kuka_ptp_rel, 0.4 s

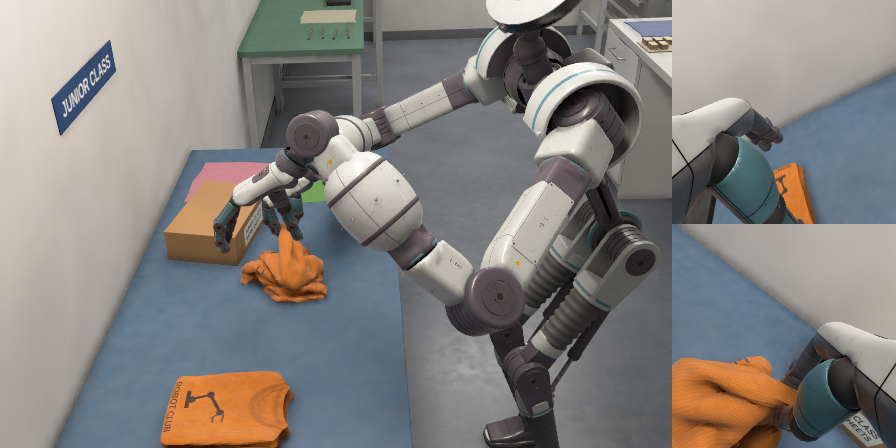R joints 76 32 -59 114 -154 93 -116, 721 -51 911, 3 0 -100, 100 -7 3, 0, tips 18 43 154, 29 62 155, 7 63 156. L joints 78 42 -23 106 46 -101 29, 776 315 1126, 0 0 -100, -100 0 0, 119, tips 22 14 152, 30 -130 154, 6 -130 154. Torso joints 455. Base. Camera 759 1588 1892, -9 -86 -51, -99 13 -4

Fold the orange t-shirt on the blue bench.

R: PTP_REL {A1 5.84, A2 1.03, A3 -4.06, A4 4.91, A5 -2.46, A6 0.45, A7 3.68}
L: PTP_REL {A1 -0.11, A2 0.02, A3 0.00, A4 -0.05, A5 0.00, A6 0.10, A7 -0.04}
